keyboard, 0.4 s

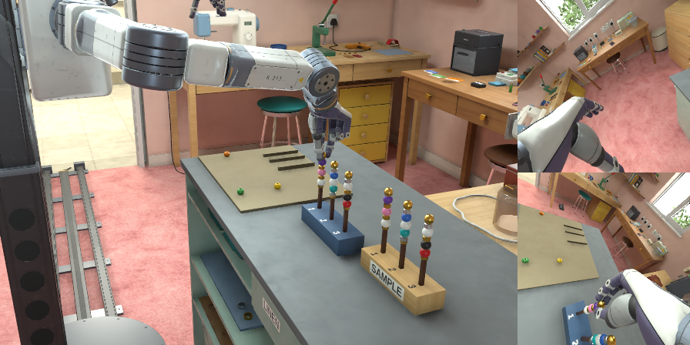R 137 417 1163, 0 100 0, 42 0 91, 10, tips 15 34 125, 24 58 126, 6 60 126, -9 40 66, -22 39 60. L -163 206 1893, 0 100 0, -79 0 -61, 96, tips 15 12 123, 21 -106 124, 4 -106 125, -13 -107 122, -28 -104 102. Base. Camera 591, 0 37 93, 100 0 0

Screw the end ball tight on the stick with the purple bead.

R> w1 e6 x10 thumb 1 9 -3 index -1 -3 -2 middle 0 -4 -2 ring 0 0 -3 little 0 0 -2
